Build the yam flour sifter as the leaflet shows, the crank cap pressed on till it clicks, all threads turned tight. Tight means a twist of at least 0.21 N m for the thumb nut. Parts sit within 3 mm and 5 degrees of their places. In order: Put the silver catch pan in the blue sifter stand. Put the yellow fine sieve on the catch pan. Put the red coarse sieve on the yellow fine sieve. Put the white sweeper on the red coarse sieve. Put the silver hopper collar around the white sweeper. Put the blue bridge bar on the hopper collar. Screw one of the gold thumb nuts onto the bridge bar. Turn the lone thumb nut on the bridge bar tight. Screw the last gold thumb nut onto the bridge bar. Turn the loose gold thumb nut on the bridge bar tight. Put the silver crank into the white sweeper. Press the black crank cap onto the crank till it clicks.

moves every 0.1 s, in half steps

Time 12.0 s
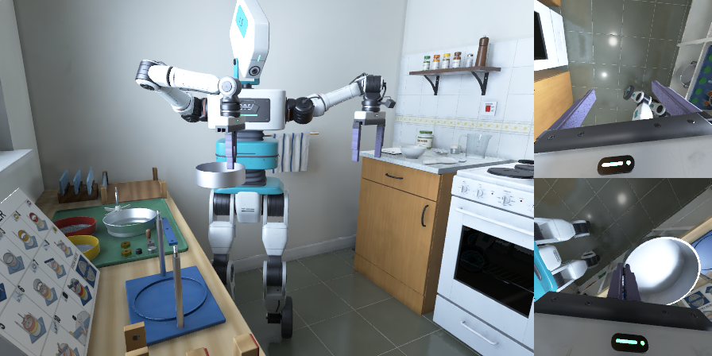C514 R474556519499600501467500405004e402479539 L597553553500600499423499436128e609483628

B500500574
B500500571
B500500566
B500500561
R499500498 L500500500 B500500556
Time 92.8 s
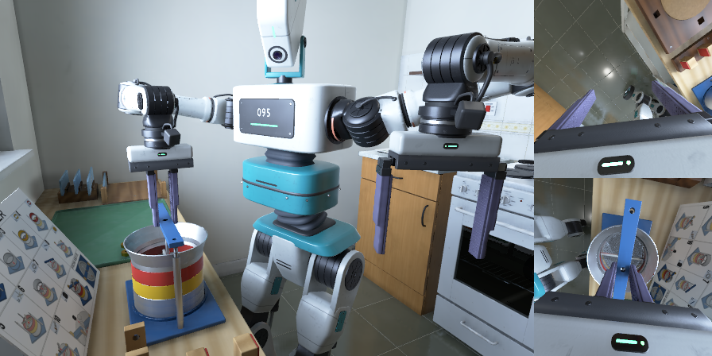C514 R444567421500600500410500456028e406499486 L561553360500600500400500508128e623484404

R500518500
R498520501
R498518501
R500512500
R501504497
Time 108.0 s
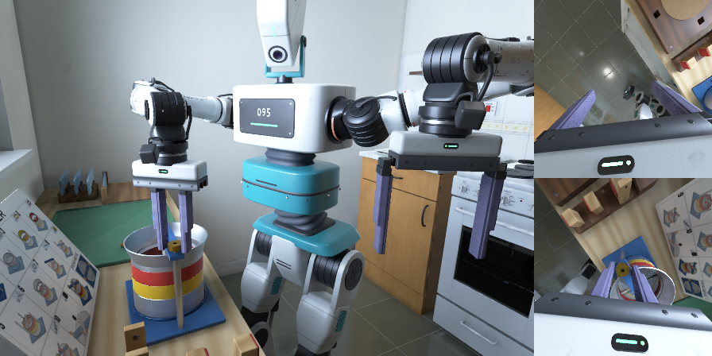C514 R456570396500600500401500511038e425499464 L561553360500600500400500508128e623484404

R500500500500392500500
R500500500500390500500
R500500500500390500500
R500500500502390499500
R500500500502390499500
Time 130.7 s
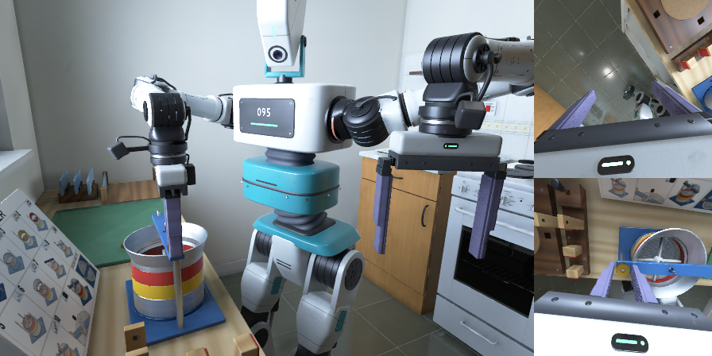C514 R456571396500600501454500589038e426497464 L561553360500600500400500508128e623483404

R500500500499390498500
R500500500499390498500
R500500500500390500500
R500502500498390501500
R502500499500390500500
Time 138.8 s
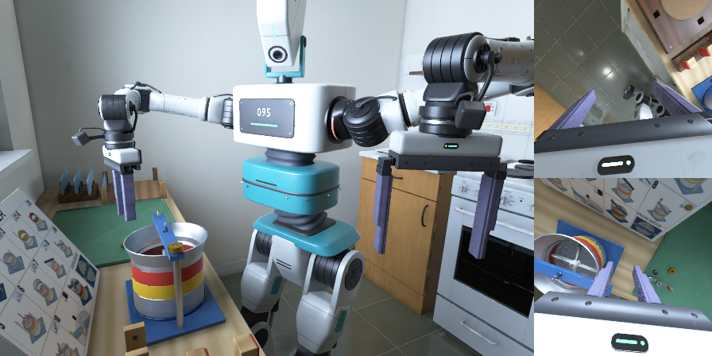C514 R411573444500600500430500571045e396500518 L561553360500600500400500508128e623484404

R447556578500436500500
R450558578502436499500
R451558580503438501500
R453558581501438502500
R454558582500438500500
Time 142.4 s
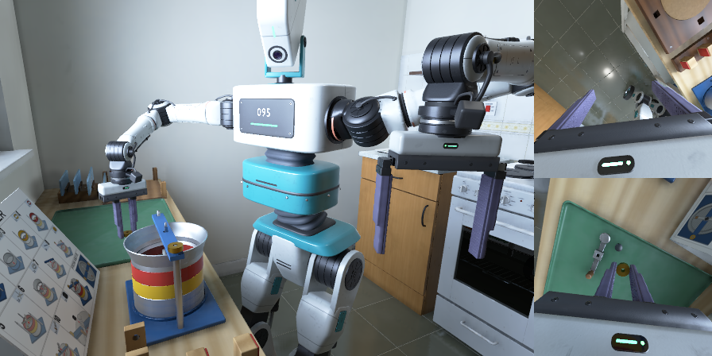C514 R393602484500600500432499427029e402512556 L561553360500600500400500508128e623484404

R554426439502416499500e483474454
R555426437500416500500e483470449
R555426437500416500500e484470444
R555426437501418497500e485472438
R554426439501418497500e489466436
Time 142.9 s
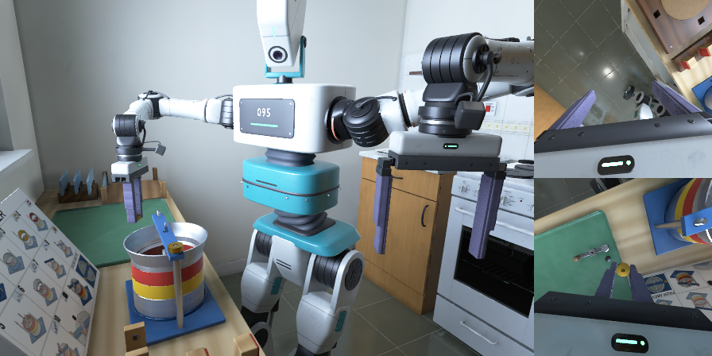C514 R408582468499600500505500400029e397504541 L561553360500600500400500508128e622484404

R552428440500416500500
R550434443500416500500
R550440443502418499500
R552448440501422497500
R550458441499424498500
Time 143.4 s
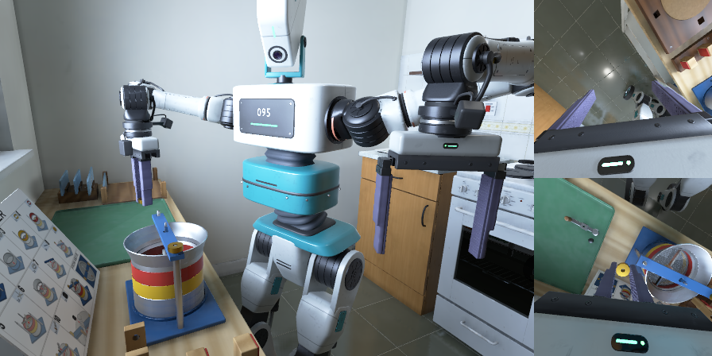C514 R422565452500600501574500433029e397496522 L561553360500600500400500508128e622484404

R546472448500422500500e507484439
R535492462500438500500e507492454
R524514474498470501500e504500469
R514520484497492499500
hold
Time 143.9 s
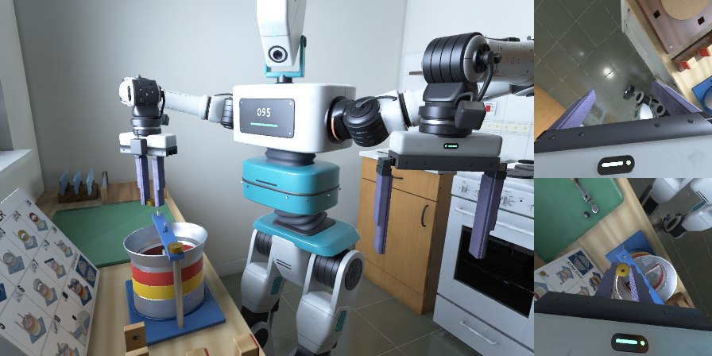C514 R430563442500600500595500470029e398495510 L561553360500600500400500508128e623484404

hold
R500500500
hold
R501504506
R504510518
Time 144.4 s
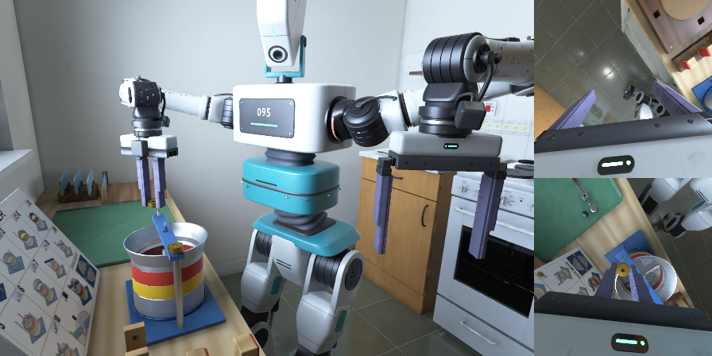C514 R430564442500600500595500470029e398495511 L561553360500600500400500508128e623484404

R506516522503500501500
R504520518
R503522512
R501522506
R501516502
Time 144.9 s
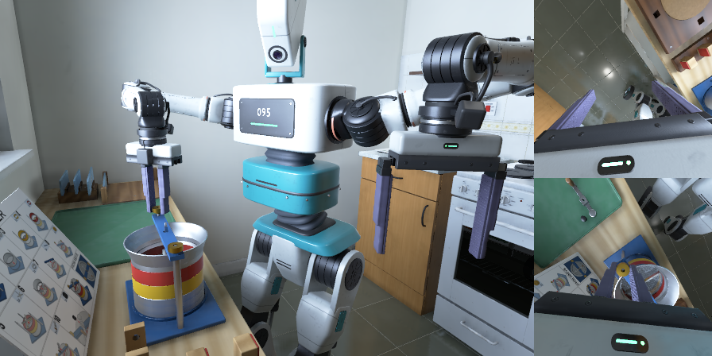C514 R432570446500600501595500470029e397498513 L561553360500600500400500508128e623484404

hold
hold
R500502500500528500500
R500502500500558500500
R500502500500584500500e503488498
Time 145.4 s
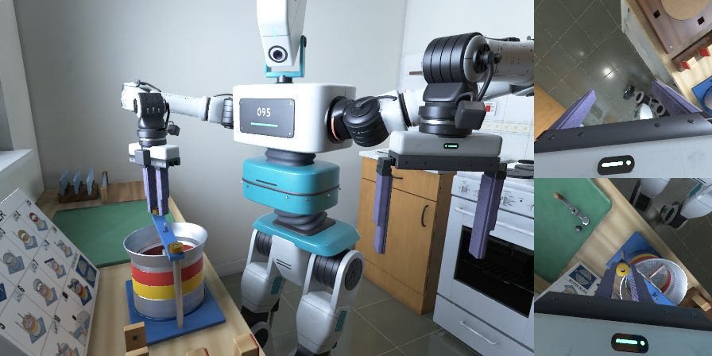C514 R432570446500600501583500444029e397498513 L561553360500600500400500508128e623484404

R500502500500602500500
R500502500500610500500
R502502499500610500500
R502502499501610502500
R502502499501612502500e502488496
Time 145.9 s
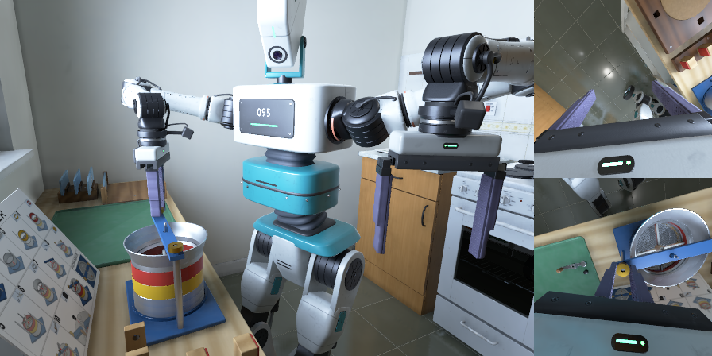C514 R432570446500600501496501400029e398496512 L561553360500600500400500508128e623484404

R502502499500612500500
R501502497500610500500
R501502497498610501500e503488498
R501502497498610501500
R501502497498610501500
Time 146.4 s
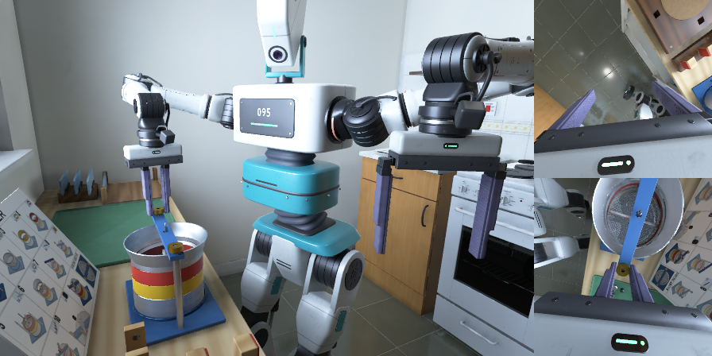C514 R432570446500600501411500454029e398492512 L561553360500600500400500508128e623484404

R501502497498610501500e503488501
R501502497498610501500
R499502498500610500500
R499502498500610500500e504486500
R499502498498610501500
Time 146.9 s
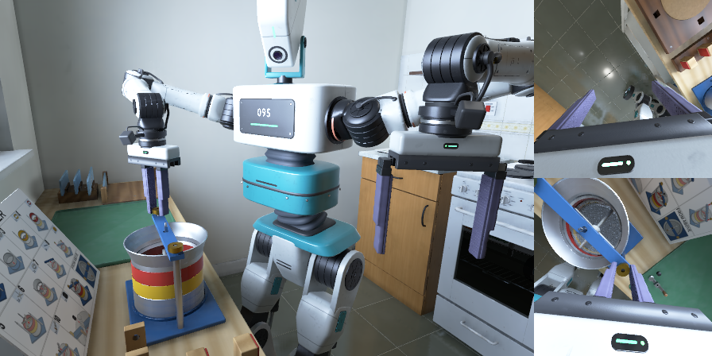C514 R432570446500600501415500553029e399489512 L561553360500600500400500508128e623484404

R499502498499610503500
R499502498501610502500
R499502498500610500500e505484497
R499502498498610501500
R497502499499610503500
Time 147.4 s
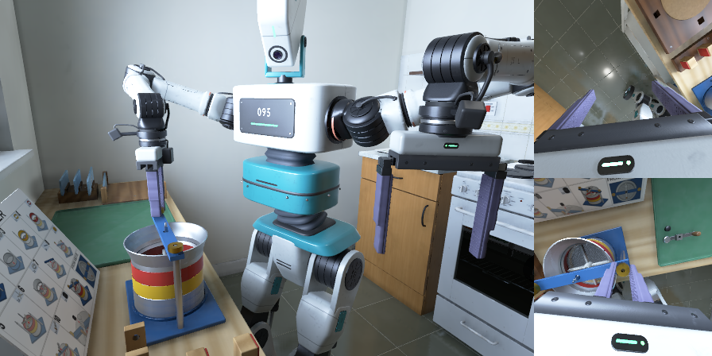C514 R432570446500600500502500600029e400486512 L561553360500600500400500508128e623484404

R497502499500610500500
R497502499500610500500e508482497
R497502499501604502500
R497502499501576502500
R500502500500546500500
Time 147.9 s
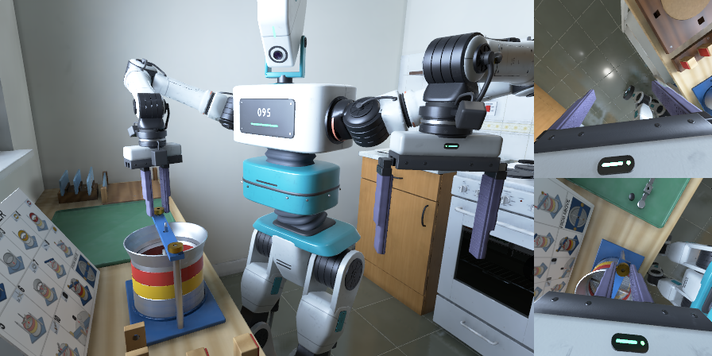C514 R432570446500600501577499563029e402482512 L561553360500600500400500508128e623484404

R504502500500528500500e524452490
R503502501500524500500e558398476
R500502500500524500500e569398474
R498500501501516502500
hold
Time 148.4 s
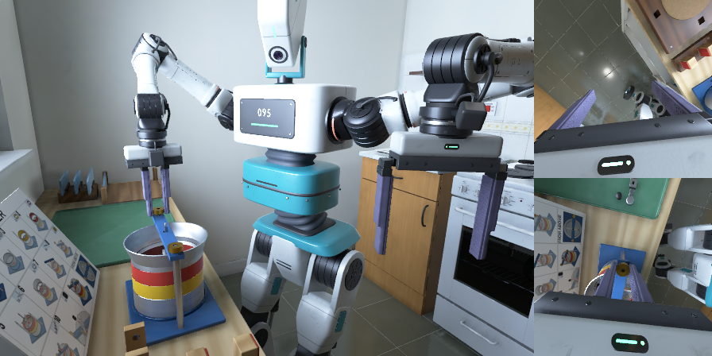C514 R432571446500600501588499547029e413465508 L561553360500600500400500508128e623484404

hold
hold
R498500501500500500510
R498500501500500500509
hold
hold
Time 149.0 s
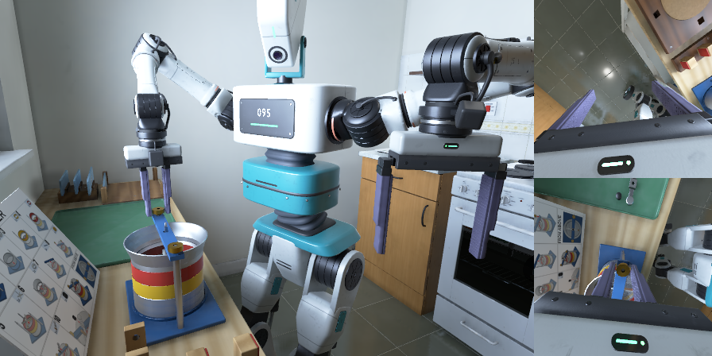C514 R431571447500600501588499547039e413465508 L561553360500600500400500508128e623484404

R499500498498494501500
R499500498500468500500
R500500500500440500500
R502500499500414500500
R502500499500398500500
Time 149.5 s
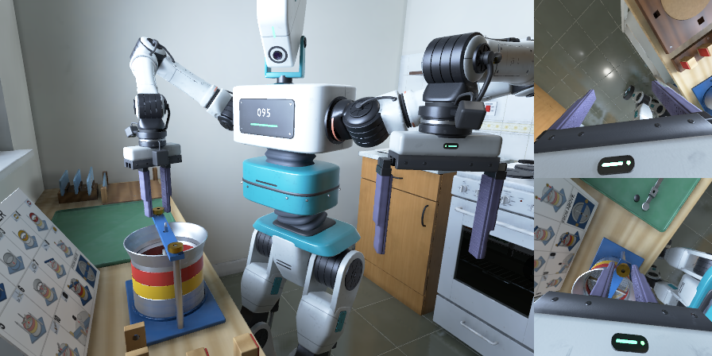C514 R431571446500600501562500579038e410468509 L561553360500600500400500508128e623484404

R500500500500392500500e471540511
R498500501500390500500
R500500500500390500500
R502500499500390500500
R500500500500390500500
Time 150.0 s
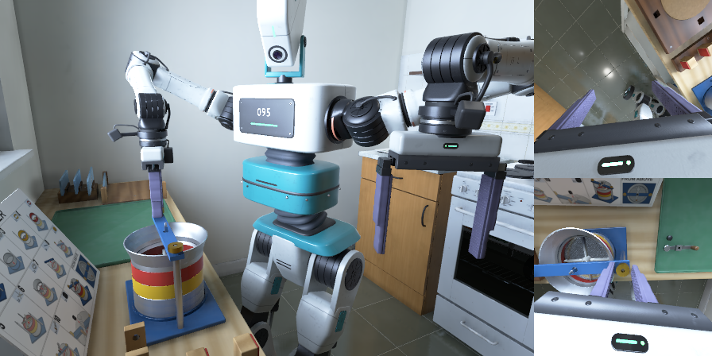C514 R431570446500600500474500596038e404477511 L561553360500600500400500508128e623483404

R500500500502390499500
R500500500502390499500e492516503
R500500500500392500500
R500500500500392500500
R500500500502390499500e492516503
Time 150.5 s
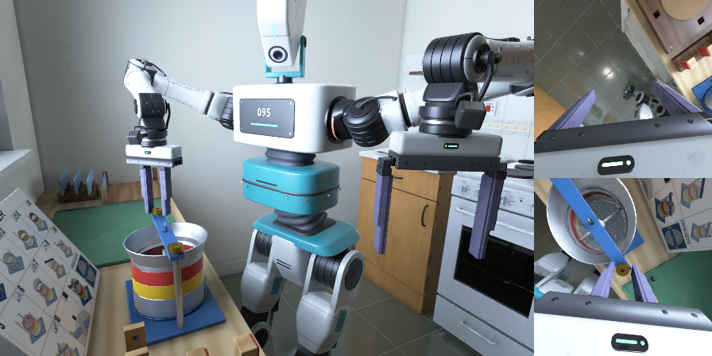C514 R431570446499600501401499517038e402482512 L561553360500600500400500508128e623484404

R500500500501390497500
R500500500499390498500
R500500500500390500500e495512503
R500500500500390500500
R502498499500390500500
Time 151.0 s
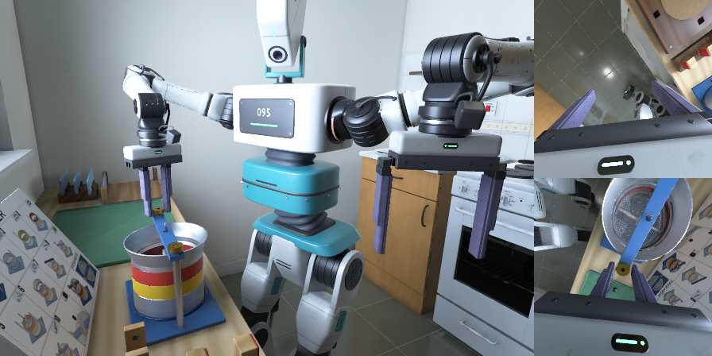C514 R431570446500600500428500430038e400487513 L561553360500600500400500508128e623484404

R500500500502390499500e497508499
R498500501502390499500
R499500498500390500500
R500500500500390500500
R501500502500390500500e497510499
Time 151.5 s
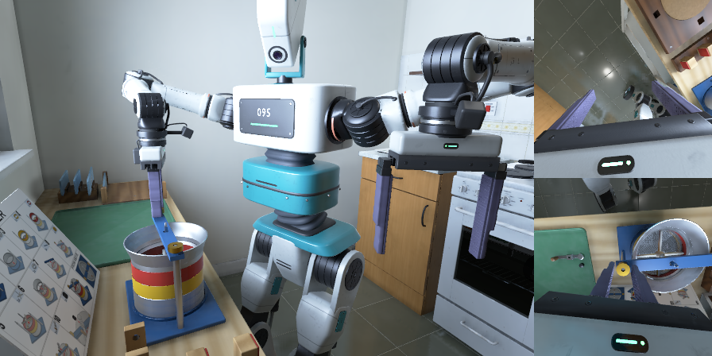C514 R431570446500600500534501406038e399490513 L561553360500600500400500508128e623484404

R500500500500390500500
R500500500500394500500
R500500500502410499500
R500500500502432499500e501502497
R500498500500462500500
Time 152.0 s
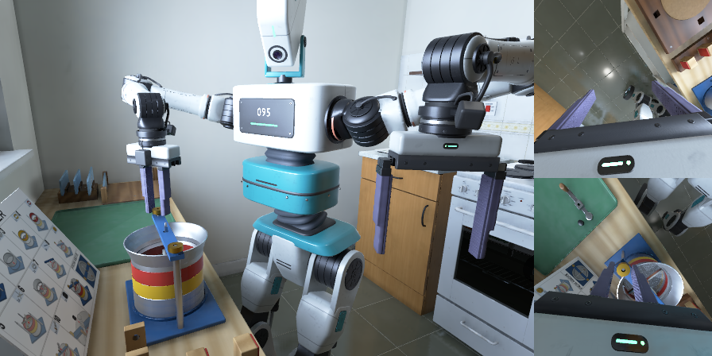C514 R431570446500600501594500466038e398493513 L561553360500600500400500508128e623484404

R500498500
hold
hold
R500502500500500500485
hold
R500500500
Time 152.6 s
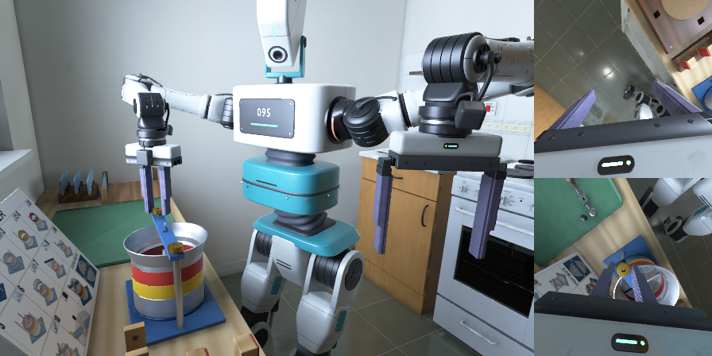C514 R431570446500600500596500471038e398493513 L561553360500600500400500508128e623484404

hold
hold
hold
R498500501500508500500
R498500501501532502493
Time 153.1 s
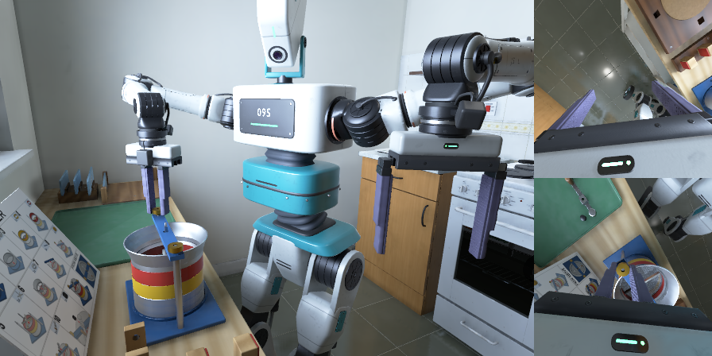C514 R432570446500600500596500471029e398493513 L561553360500600500400500508128e623484404

R500500500501558502504
R500500500500584500500
R500500500500602500500e503488501
R500500500501610502500
R500500500501610502500e503484501
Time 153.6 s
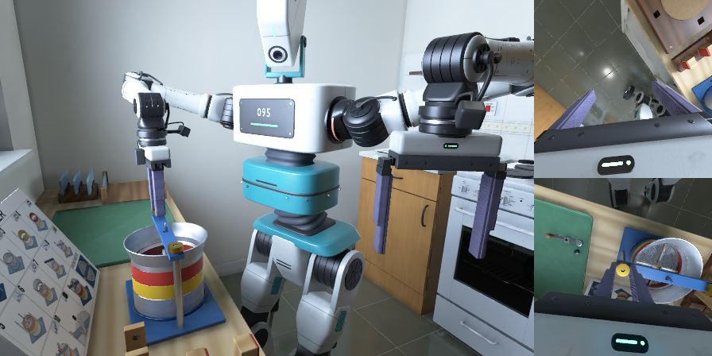C514 R432570446500600501554500416029e399491512 L561553360500600500400500508128e623484404

R500500500498610501500
R500500500498610501500
R500500500500610500500e507484496
R502500499500610500500
R502500499500610500500
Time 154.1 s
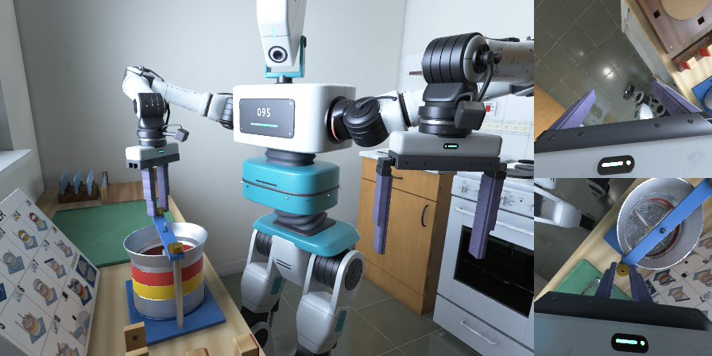C514 R432570446500600501445500416029e400487512 L561553360500600500400500508128e623484404

R502500499500610500500e505486497
R502500499498610501500
R502500499498610501500e508480497
R501500497500610500500
R501500497500610500500
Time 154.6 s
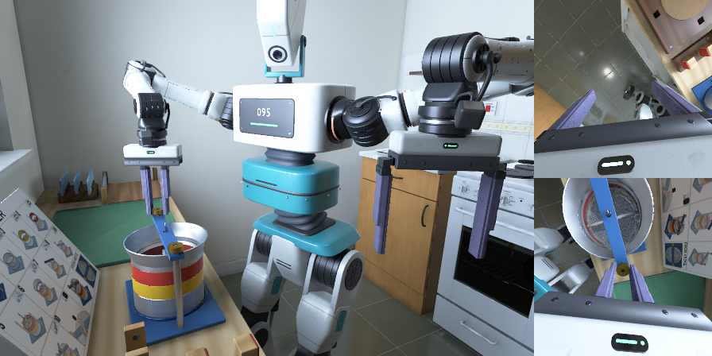C514 R432570446500600501400500505029e402483512 L561553360500600500400500508128e623483404

R501500497500610500500e510480496
R501500497498610501500
R501500497499610503500
R501500497500610500500
R501500497500610500500e511478495
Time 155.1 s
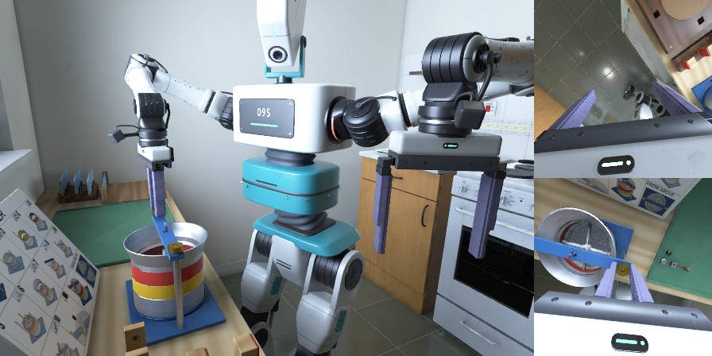C514 R432570446500600501453500588029e404478511 L561553360500600500400500508128e623484404

R499500498500610500500
R499500498498610501500
R499500498499610503500
R499500498501610502500e518472491
R499500498500606500500
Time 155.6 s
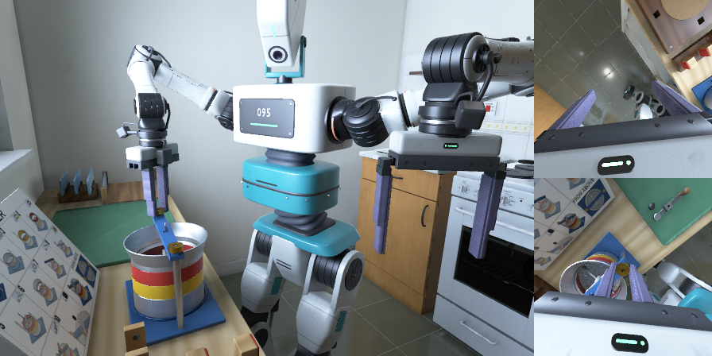C514 R432570446500600501543500590029e408471510 L561553360500600500400500508128e623484404

R499500498500590500500
R499500498500568500500e524468490
R499500498498536501500
hold
R499500498500502500500
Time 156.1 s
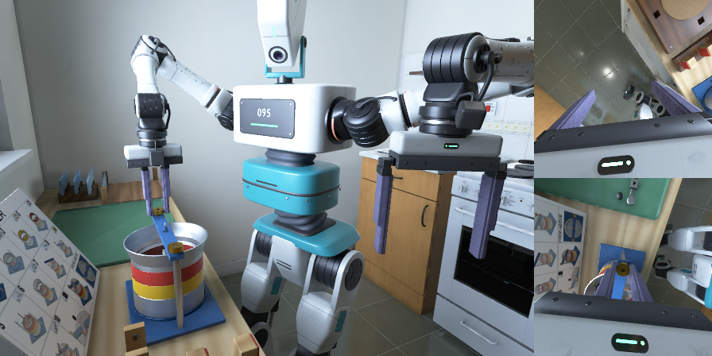C514 R432570446500600500587500549029e412466508 L561553360500600500400500508128e623484404

hold
hold
R499500498500498500510
R499500498500498500509
hold
hold
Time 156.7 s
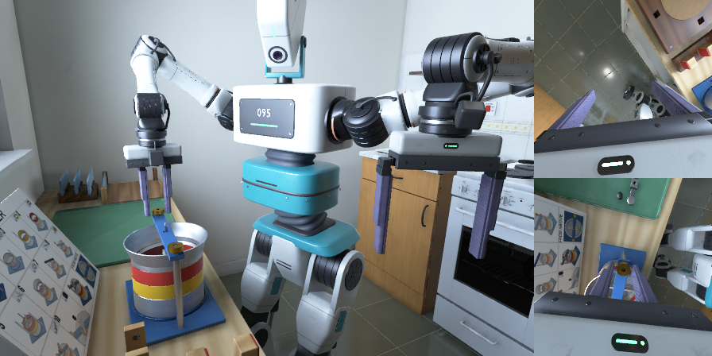C514 R431570446500600500588500548039e412466508 L561553360500600500400500508128e623484404

R498500501500494500500
R498500501500468500500
R501500502500440500500
R500500500500414500500
R500500500500398500500
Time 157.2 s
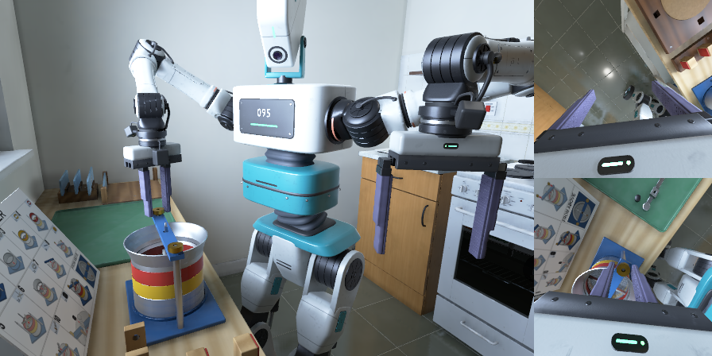C514 R431570446500600501561500580038e409469509 L561553360500600500400500508128e623484404

R500500500500392500500e484522505
R500500500500390500500
R500500500500390500500
R500502500500390500500
R500502500500390500500e490518504
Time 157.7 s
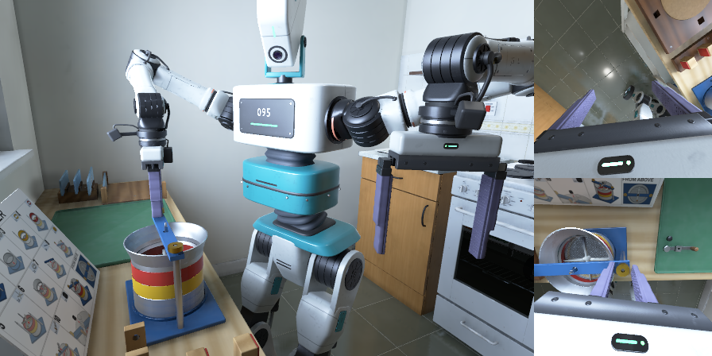C514 R431570446500600500463500593038e405476511 L561553360500600500400500508128e623484404

R500500500500390500500
R500500500502390499500
R500500500502390499500
R500500500500390500500e492516503
R500500500500390500500
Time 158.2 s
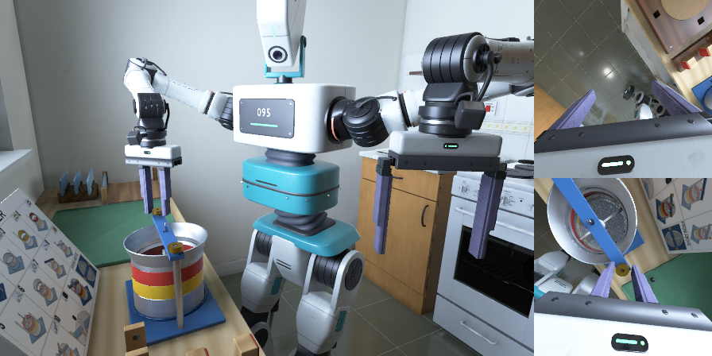C514 R431570446500600501401499515038e402481512 L561553360500600500400500508128e623484404

R500500500500390500500
R500500500501392497500e493516504
R500500500502392499500
R499500498500390500500
R500502500500390500500e495514503
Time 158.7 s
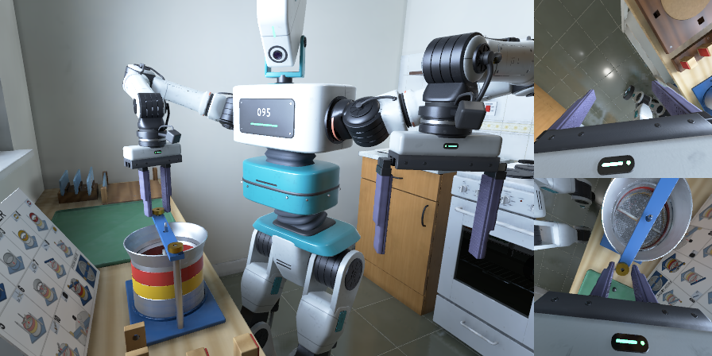C514 R431570446499600500437500423038e400486512 L561553360500600500400500508128e623484404

R500500500502390499500
R500500500502390499500
R500500500500390500500e495512503
R500500500500390500500
R501500502502390499500
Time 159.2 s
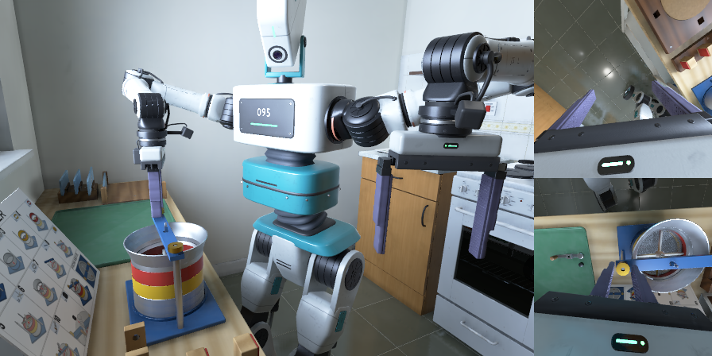C514 R431570446499600500525500403038e399489512 L561553360500600500400500508128e623484404

R500500500502390499500e497510499
R500500500500394500500
R500500500500410500500
R500500500500432500500
R500500500500462500500
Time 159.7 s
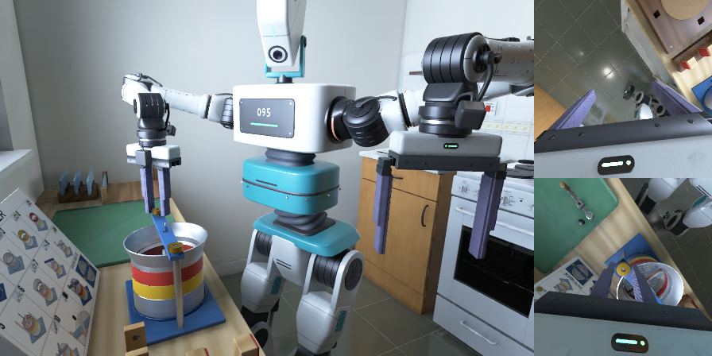C514 R431570446500600500594500467038e398493513 L561553360500600500400500508128e623484404

hold
hold
R500500500500500500485
hold
hold
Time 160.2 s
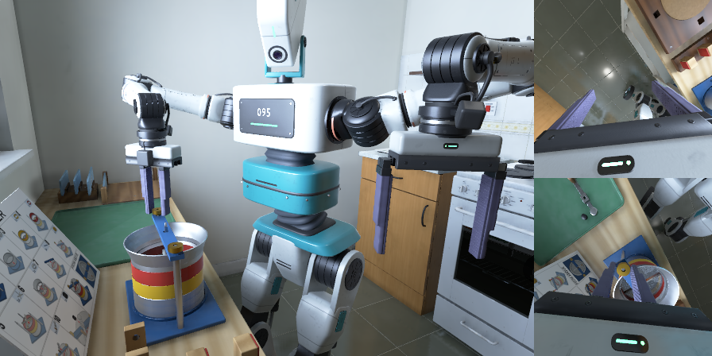C514 R432570446500600500596500473029e398493513 L561553360500600500400500508128e623484404

hold
hold
R497500499500518500500e503490498
R497500499500546500493
R498500501500574500504
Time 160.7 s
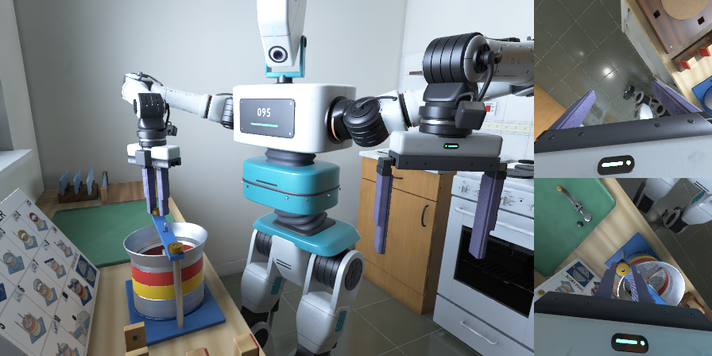C514 R432570446500600500587500452029e399492513 L561553360500600500400500508128e623484404

R498500501500596500500
R498500501500608500500e504486500
R498500501501610502500
R498500501501610502500
R498500501500610500500e504486500
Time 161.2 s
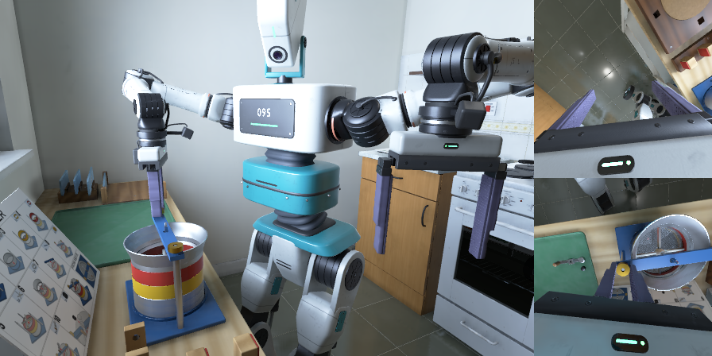C514 R432570446500600501506501400029e399489512 L561553360500600500400500508128e623484404

R501500502500610500500
R501500502499610503500
R501500502501610502500e505484497
R501500502500610500500
R500500500500610500500e506484499
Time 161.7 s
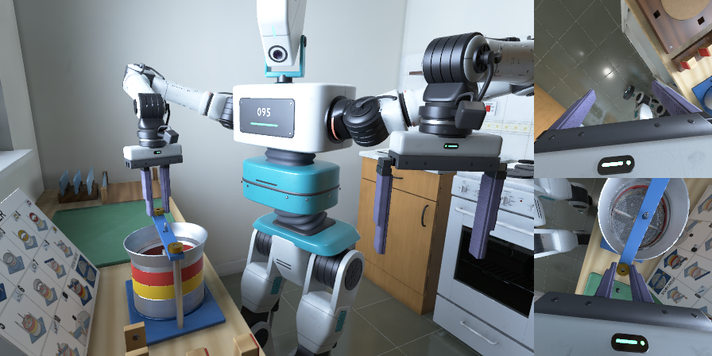C514 R432570446500600500417500444029e400485512 L561553360500600500400500508128e623483404

R502500499500610500500
R502500499500610500500
R502500499500610500500e510480496
R502500499501610502500
R502500499499610503500
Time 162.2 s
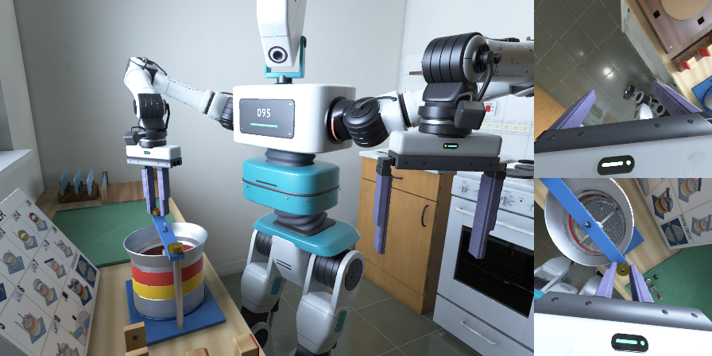C514 R432571446500600501410500543029e403480511 L561553360500600500400500508128e623484404

R502500499498610501500e510480496
R501500497500610500500
R501500497500610500500
R501500497500610500500e513476494
R501500497498610501500
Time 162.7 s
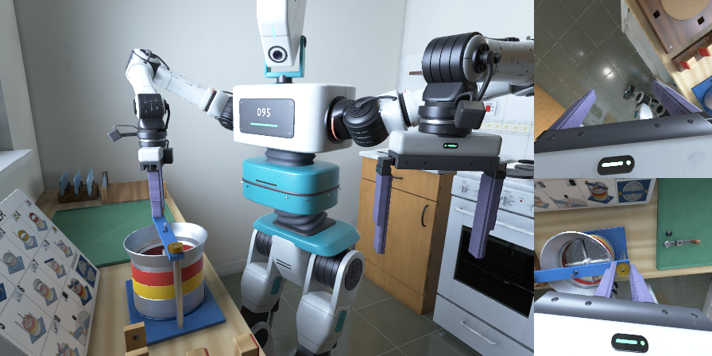C514 R432571446500600501492499600029e405475510 L561553360500600500400500508128e623484404

R499500498499610503500
R499500498500610500500
R499500498500610500500e519474493
R499500498500598500500
R499500498500580500500
